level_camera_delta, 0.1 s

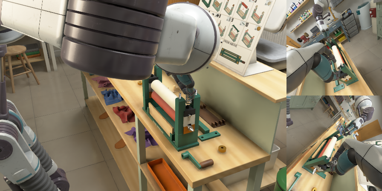R 133 448 866, 31 94 15, -39 -2 92, 5, tips 22 40 153, 24 75 155, 9 55 79. L 15 434 1147, 5 100 -7, -41 9 91, 41, tips 22 -27 153, 30 -89 155, 6 -89 154. Base. Camera 672, -2 47 88, 100 4 0

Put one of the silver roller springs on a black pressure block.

R500501500500500500495t501503499i501496499m500500500 L500500500500500500501t499499500i500500500m500500501 B500500500
